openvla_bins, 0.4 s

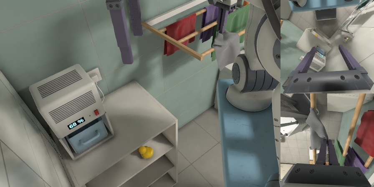R 341 -272 910, 12 70 70, -56 -54 63, 6. L -14 -94 393, 12 70 71, -18 72 -67, 80. Camera 1737, -12 -70 -71

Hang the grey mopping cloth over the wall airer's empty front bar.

132 154 159 128 128 128 15 128 128 128 128 128 128 255
